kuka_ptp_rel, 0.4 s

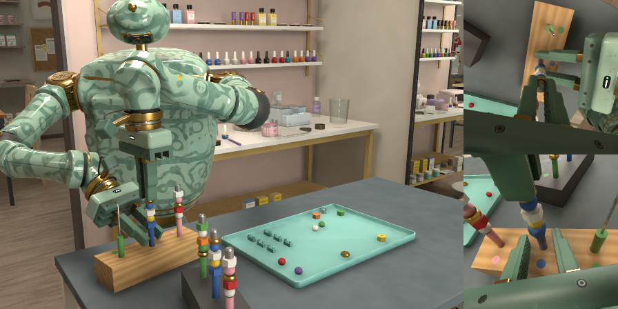R joints 80 11 -80 80 -128 36 -3, 611 142 68, 39 77 -50, 89 -45 1, 30. L joints 99 19 -68 67 132 -139 -125, 616 145 155, -1 0 -100, -69 -73 1, 11. Torso joints 228. Base. Camera 1378 374 410, -97 -9 -23, -9 100 -1

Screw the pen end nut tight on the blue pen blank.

L: PTP_REL {A1 -0.19, A2 0.27, A3 0.20, A4 0.62, A5 -0.36, A6 0.36, A7 0.19}
L: GRIP(22.2)
